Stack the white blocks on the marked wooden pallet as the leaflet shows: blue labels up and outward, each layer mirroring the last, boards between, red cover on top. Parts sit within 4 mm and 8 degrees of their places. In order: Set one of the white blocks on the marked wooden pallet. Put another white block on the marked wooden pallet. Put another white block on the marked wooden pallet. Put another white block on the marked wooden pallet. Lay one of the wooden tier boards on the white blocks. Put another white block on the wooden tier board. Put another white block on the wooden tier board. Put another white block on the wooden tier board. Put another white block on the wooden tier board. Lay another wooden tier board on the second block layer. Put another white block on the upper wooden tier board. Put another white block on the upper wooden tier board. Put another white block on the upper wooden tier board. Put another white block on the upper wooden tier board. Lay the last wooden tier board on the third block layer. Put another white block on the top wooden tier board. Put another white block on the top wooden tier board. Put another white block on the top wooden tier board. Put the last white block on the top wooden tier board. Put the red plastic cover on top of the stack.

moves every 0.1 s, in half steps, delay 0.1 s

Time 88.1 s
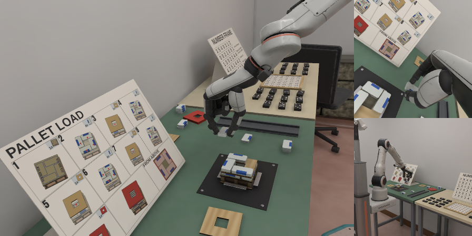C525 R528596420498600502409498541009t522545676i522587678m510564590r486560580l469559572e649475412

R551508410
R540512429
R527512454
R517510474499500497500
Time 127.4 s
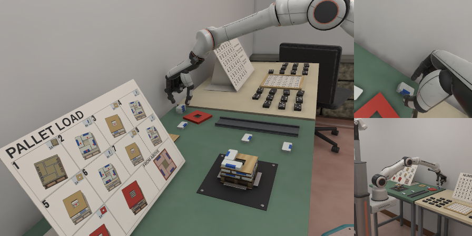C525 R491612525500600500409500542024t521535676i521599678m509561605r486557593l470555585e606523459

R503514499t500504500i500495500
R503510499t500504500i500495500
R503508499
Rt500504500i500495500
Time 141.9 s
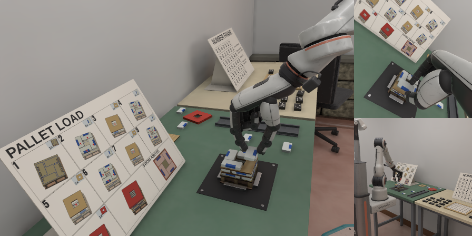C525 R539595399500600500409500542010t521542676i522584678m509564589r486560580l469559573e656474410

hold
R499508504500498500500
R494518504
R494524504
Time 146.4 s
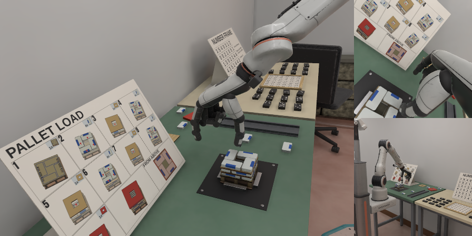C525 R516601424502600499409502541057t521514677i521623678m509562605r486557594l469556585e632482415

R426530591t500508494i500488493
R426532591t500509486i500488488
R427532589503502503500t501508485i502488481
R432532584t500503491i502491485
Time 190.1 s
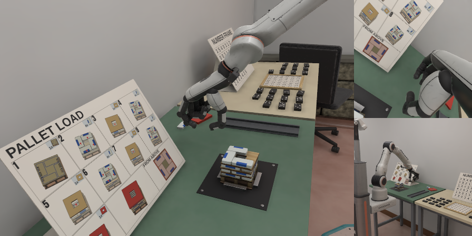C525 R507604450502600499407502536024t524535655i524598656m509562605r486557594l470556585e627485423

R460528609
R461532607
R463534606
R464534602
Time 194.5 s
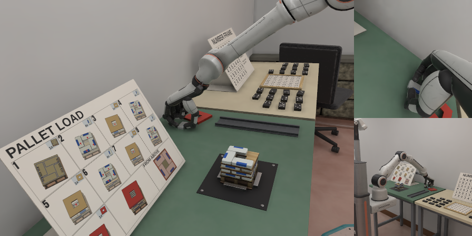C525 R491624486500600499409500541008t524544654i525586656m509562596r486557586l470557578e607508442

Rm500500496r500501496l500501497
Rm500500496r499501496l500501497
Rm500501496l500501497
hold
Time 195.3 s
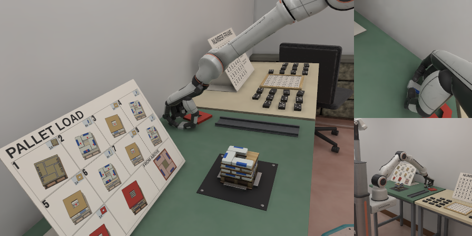C525 R492623486500600499409500541009t525544654i525586656m509564589r486560579l469560572e607507442

R508466488
R517454470
R531448443
R546446417
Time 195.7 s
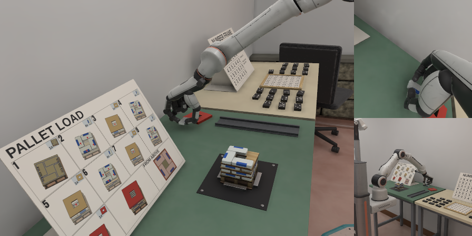C525 R496613477499600500409499542009t525544654i525586656m509564589r486560579l469560572e613499437

R556452401
R558458393
R559466391
R559470391
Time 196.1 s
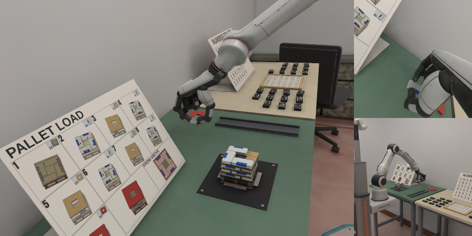C525 R509604454498600500409498542009t525544654i525586656m509564589r486560579l469560572e626486426

R559474391
R560476388
R563478386
R564478384
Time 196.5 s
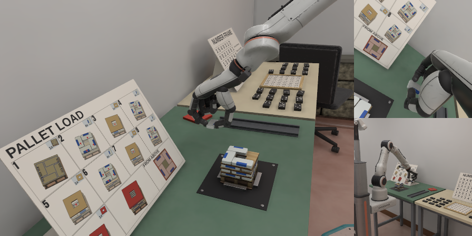C525 R521599434498600501409498542009t525544654i525586656m509564589r486560579l469560572e640478416

R564482384
R563486386498500495500
R556492399
R546498417497500497500
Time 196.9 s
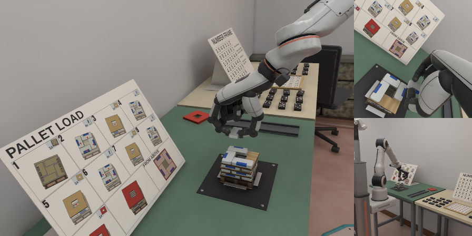C525 R535595408499600501409498542009t525544654i525586656m509564589r486560579l469560572e653474411

R534504440
R521508463
R513506481
hold
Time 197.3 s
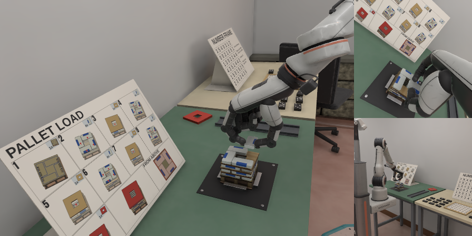C525 R539597400499600500409499542009t525544654i525586656m509564589r486560579l469560572e655474410

hold
hold
hold
hold
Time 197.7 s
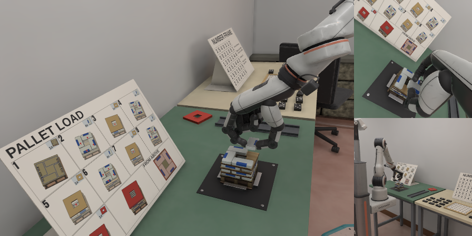C525 R539597400500600500409500542009t525544654i525586656m509564589r486560579l469560572e655474410

R501500503
hold
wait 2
R501506503
R499516502500502500500
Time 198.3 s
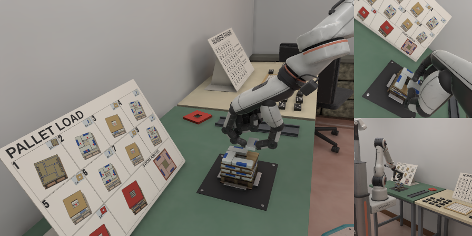C525 R539597400500600500409500542009t525544654i525586656m509564589r486560579l469560572e654474409

R499522502
R500524500
R502522501502500501500
R504518501
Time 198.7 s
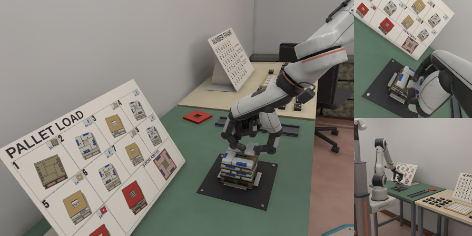C525 R539602401500600500410500543009t525544654i525586656m509564589r486560579l469560572e651475409

R503514503
R501510503
hold
hold
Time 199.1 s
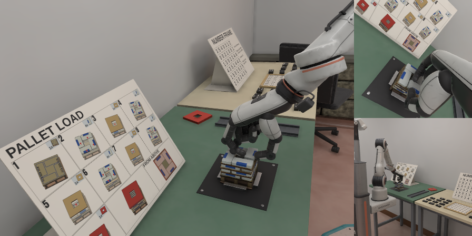C525 R539605401500600501410500543009t525544654i525586656m509564589r486560579l469560572e649475408

hold
Rt500503499i500498500
R502500501t501500500i500499500
Rt500499500i500501500
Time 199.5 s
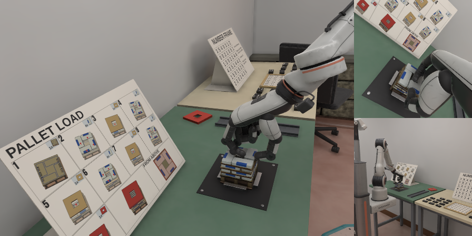C525 R539605401500600501410500543010t525543655i525586657m509564589r486560579l469560572e649475408

R502496501t500498500i500502499
R504486501t500498500
R503478503t500497500i500503500
R500476513500502500500t499492500i499509500m500498506r500500504l501498504
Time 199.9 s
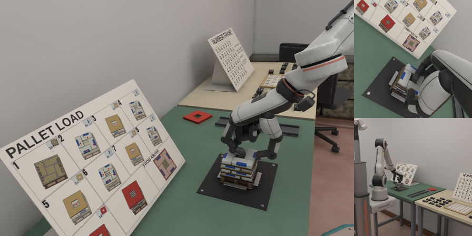C525 R539602401500600501410500543015t525541655i525589656m509564589r486560579l469560572e651475409

R495480528t499494500m500499508r500498505l500498504
R488486553500504500500i499506500m500499508r500498510l501497508
R482494581500508500500m500500509l500499505
R478504605500512500500m500499508l500500505
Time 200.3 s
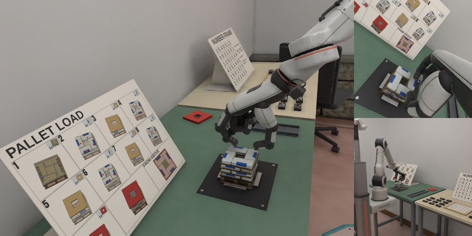C525 R536600412500600500411500546023t524535655i524597656m509562599r486558589l469556580e651475411

R474510618500512500500r500500503l500500502
R472512624499512502500m500500503r500500503l501500502
R473514626501514503500l501500502
R474514624504514501500r500499502l501500502
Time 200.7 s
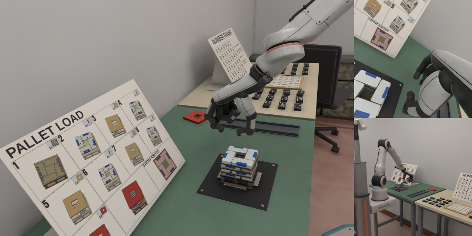C525 R529604438501600499416501554023t524535655i524597656m509562605r486558592l470557582e642477416

R473516626504514501500l500499502
R474516624503512503500
R474516624503512503500l500499501
R472516624504514501500
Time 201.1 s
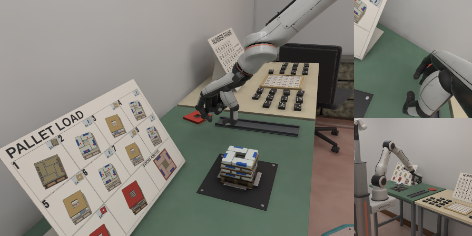C525 R523608465501600499421501562023t524535655i524597656m509562605r486557593l469556584e632483425

R472518622504514501500
R476518617503512503500
R478516607503512503500
R482516589504510501500
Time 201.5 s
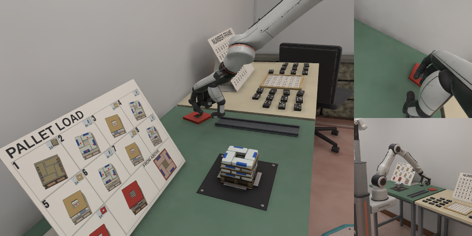C525 R516613490501600499428501569023t524535655i524597656m509562605r486557593l469555585e623491436

R485514569504506501500
R491512545503504503500
R495508526503504503500
R499504510
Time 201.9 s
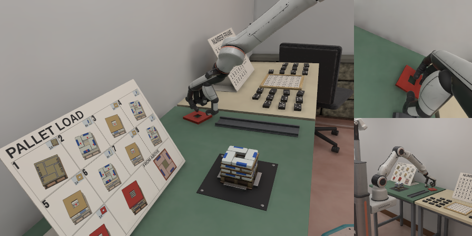C525 R514616501500600500430500572023t524535655i524597656m509562605r486557593l469555585e619496441

R499498504502500501500
hold
hold
hold
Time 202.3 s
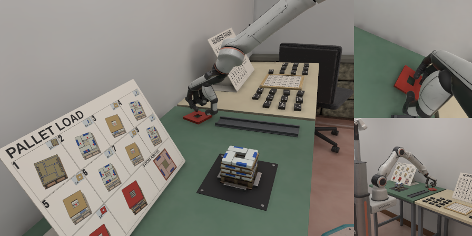C525 R513616501500600500430500572023t524535655i524597656m509562605r486557593l469555585e618496441

hold
hold
R501496496
hold
R503498499
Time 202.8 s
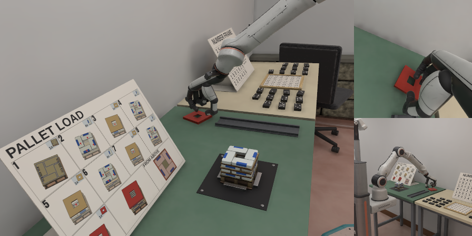C525 R513616501500600500430500572023t524535655i524597656m509562605r486557593l469555585e618496441

hold
hold
R503510499
R501522498
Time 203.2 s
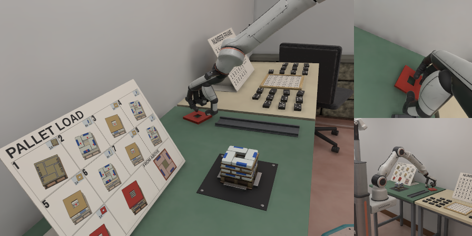C525 R513617501500600500430500572023t524535655i524597656m509562605r486557593l469555584e618496441

R501526498
R503520499
R503512499500500500500
R503506499
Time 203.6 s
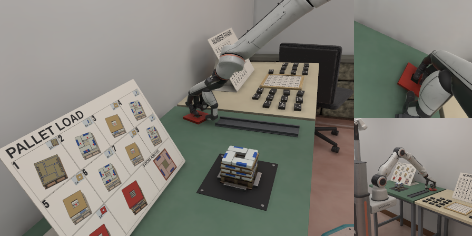C525 R513622500500600500430500572023t524535655i524597656m509562605r486557593l469555585e616498442

hold
hold
hold
Rt500506500i500496501
hold
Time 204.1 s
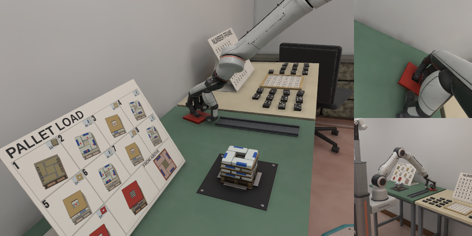C525 R513622500500600500430500572019t524538655i524595657m509562605r486557593l469555585e616498442

Ri500495500
Ri501494500
Ri501494500
Rt501501500i501495500
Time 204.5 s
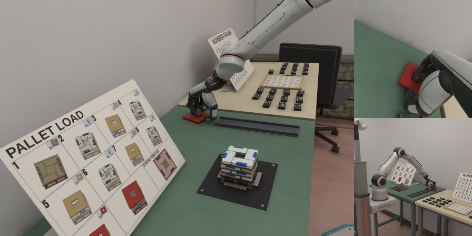C525 R513622500500600500430500572013t524541655i525590657m509562605r486557593l469555585e616498442

Rt500503500i500494500
Rt500504500i500494500
Rt500501499i500498499
Rt500506497i501494496m500500497r500501497l501501497
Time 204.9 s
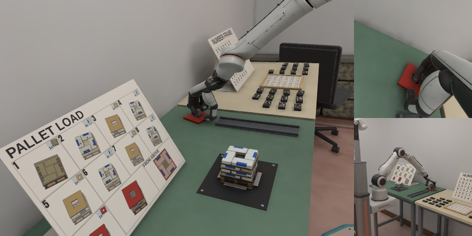C525 R513622500500600500430500572011t524542655i525587657m509562605r486557593l469555584e616498442

Rt501510495i502491494m500499495r500500496l501501496
R502500501t501511495i502490494r500500496
Rt501513495i502488494m500500495r500500496l501501496
Ri502488495m500500495r500500496
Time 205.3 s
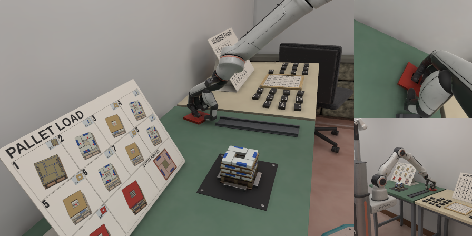C525 R513622500500600500430500572011t524542655i525587657m509561600r486557589l470557580e616498442

Rr500500496l501501497
Rm500500496r499501496l500501497
Rm500500496r499501496l500501497
hold
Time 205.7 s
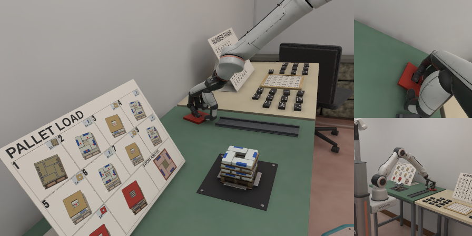C525 R513622501500600500430500572011t524542655i525587657m509562594r486558584l470558576e616498442

Rm500501496r500501497l500501497
hold
hold
R503496499m500502498r500502498l500500499
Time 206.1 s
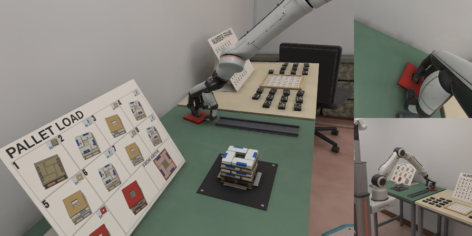C525 R513622500500600500430500572011t524542655i525587657m509563590r486559581l469559573e616498442

R503494499
R500492500
R500486500
R500478500
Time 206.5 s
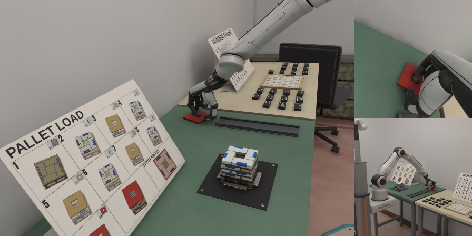C525 R513620500500600500430500572012t524542655i525587657m509564589r486560580l469559572e617498442

R503468492
R507458479500498500500
R514454454500496500500
R520452424500492500500
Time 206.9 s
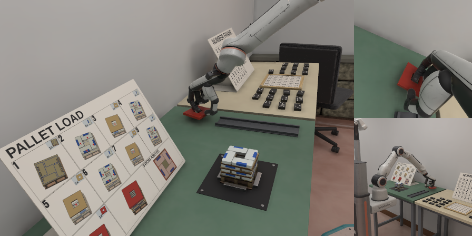C525 R515611493500600500429500570012t524542655i525587657m509564589r486560580l469559572e621492438

R523458402500490500500
R526462388499488497500
R528468383499488497500
R530472377498488499500
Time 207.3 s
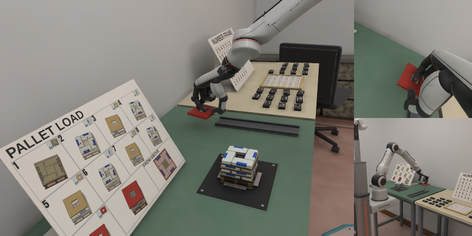C525 R520604472499600501424499564012t524542655i525587657m509564589r486560580l469559572e632483427

R530476377497488497500
R530478377497486497500
R530480377496486499500
R532482378496488499500
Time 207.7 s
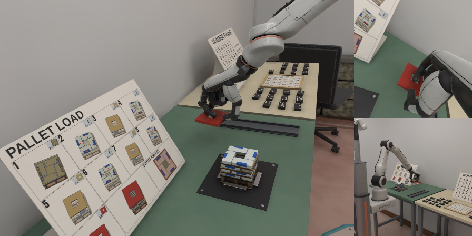C525 R527599446499600501418499557012t524542655i525587657m509564589r486560580l469559572e643477418

R532484378497488497500
R530488377497486497500
R529492381497486497500
R529494387497488497500
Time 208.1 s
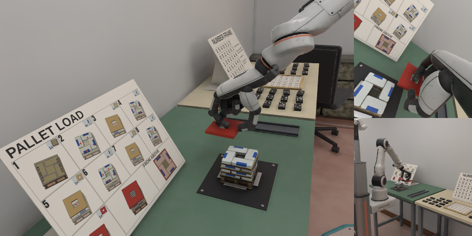C525 R534596419500600501413499549012t524542655i525587657m509564589r486560580l469559572e652475412

R525496403496490499500
R521502421496490499500
R516504442
R511506463499496497500
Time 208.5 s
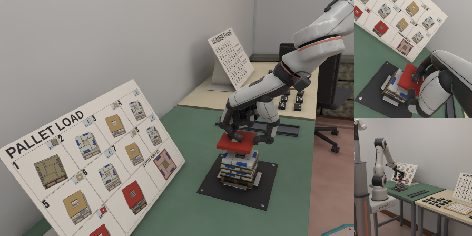C525 R539596401500600501410499543012t524542655i525587657m509564589r486560580l469559572e655474410

R506506483
R502504494
hold
hold
